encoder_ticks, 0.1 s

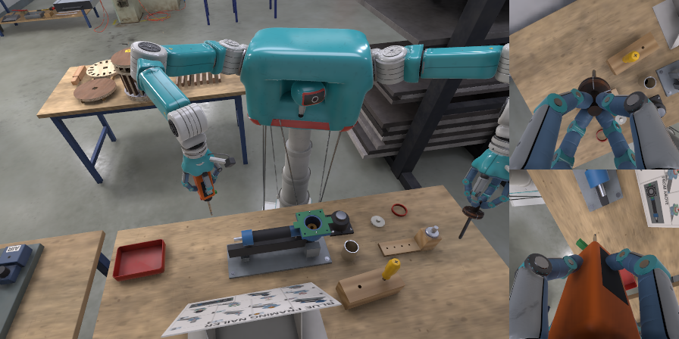R joints 101 56 -91 85 109 -84 96, 515 -240 385, 0 -2 -100, 65 -76 1, 35, tips 0 -24 122, 24 0 122, 0 25 122, -24 0 122. L joints 83 90 -73 100 -83 74 -23, 498 434 419, 34 -4 -94, 57 -79 24, 9, tips 0 12 122, 11 0 122, 0 -10 123, -11 0 123. Torso joints 583. Base. Camera 966 17 962, -66 -16 -73, -18 98 -5
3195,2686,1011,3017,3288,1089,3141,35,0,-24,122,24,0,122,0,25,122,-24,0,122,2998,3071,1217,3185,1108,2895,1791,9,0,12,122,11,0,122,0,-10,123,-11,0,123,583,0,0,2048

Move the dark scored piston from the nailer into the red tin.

3196,2686,1011,3017,3288,1087,3140,20,0,6,104,-18,-2,88,1,-18,87,18,-2,89,2999,3070,1218,3184,1107,2896,1792,0,0,-2,113,-9,2,109,-2,11,110,11,2,109,583,-19,6,1978
